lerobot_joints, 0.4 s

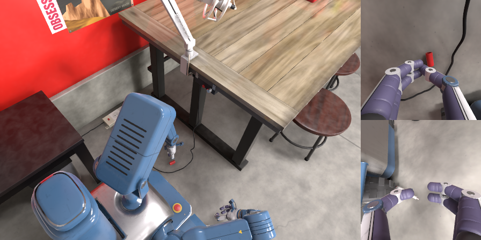R joints 118 33 99 17 -48 -28, 409 -244 107, -24 62 -75, 92 -11 -38, 24, tips 0 -21 130, 12 20 131, -12 20 131. L joints 121 -2 107 4 -12 57, 474 217 73, 1 0 -100, -50 -87 0, 0, tips 0 5 145, 12 -4 146, -12 -4 146. Torso joints 15. Camera -26 -311 1491, 43 40 -81, 71 -70 3
{"right_j1.pos": 118.3, "right_j2.pos": 33.1, "right_j3.pos": 98.9, "right_j4.pos": 17.5, "right_j5.pos": -47.6, "right_j6.pos": -27.6, "right_grip.pos": 19, "right_thumb_x.pos": 0.0, "right_thumb_y.pos": -21.2, "right_thumb_z.pos": 129.6, "right_index_x.pos": 11.5, "right_index_y.pos": 19.9, "right_index_z.pos": 130.7, "right_middle_x.pos": -11.5, "right_middle_y.pos": 19.8, "right_middle_z.pos": 130.6, "left_j1.pos": 120.9, "left_j2.pos": -1.5, "left_j3.pos": 107.3, "left_j4.pos": 4.3, "left_j5.pos": -12.1, "left_j6.pos": 57.3, "left_grip.pos": 0, "left_thumb_x.pos": 0.0, "left_thumb_y.pos": 4.8, "left_thumb_z.pos": 144.5, "left_index_x.pos": 11.5, "left_index_y.pos": -3.7, "left_index_z.pos": 146.0, "left_middle_x.pos": -11.5, "left_middle_y.pos": -3.6, "left_middle_z.pos": 146.1, "t1.pos": 15.4}

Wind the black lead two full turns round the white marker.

{"right_j1.pos": 107.8, "right_j2.pos": 28.4, "right_j3.pos": 87.3, "right_j4.pos": 16.9, "right_j5.pos": -62.7, "right_j6.pos": -64.2, "right_grip.pos": 19, "right_thumb_x.pos": 0.0, "right_thumb_y.pos": -21.0, "right_thumb_z.pos": 129.6, "right_index_x.pos": 11.5, "right_index_y.pos": 19.8, "right_index_z.pos": 131.2, "right_middle_x.pos": -11.5, "right_middle_y.pos": 19.9, "right_middle_z.pos": 131.0, "left_j1.pos": 120.9, "left_j2.pos": -1.5, "left_j3.pos": 107.3, "left_j4.pos": 4.4, "left_j5.pos": -12.1, "left_j6.pos": 57.2, "left_grip.pos": 0, "left_thumb_x.pos": 0.0, "left_thumb_y.pos": 4.1, "left_thumb_z.pos": 144.0, "left_index_x.pos": 11.5, "left_index_y.pos": -2.0, "left_index_z.pos": 145.3, "left_middle_x.pos": -11.5, "left_middle_y.pos": -1.9, "left_middle_z.pos": 145.3, "t1.pos": 15.4}
